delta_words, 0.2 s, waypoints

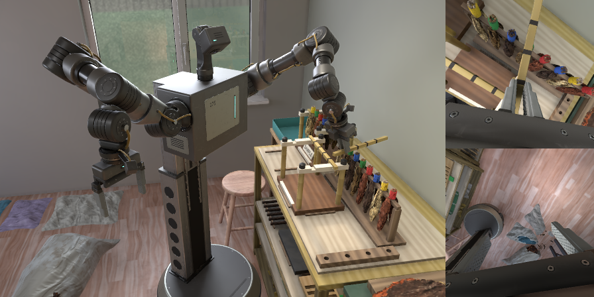R -269 527 751, 0 100 0, -61 0 -79, 110. L 451 640 1217, 34 93 15, 48 -4 -88, 13. Camera 931, -1 46 89, 100 3 0

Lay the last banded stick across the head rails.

R right 0 L left 41 down 2 away 5 tipaway 1 ccw 23 tipleft 1 close 13
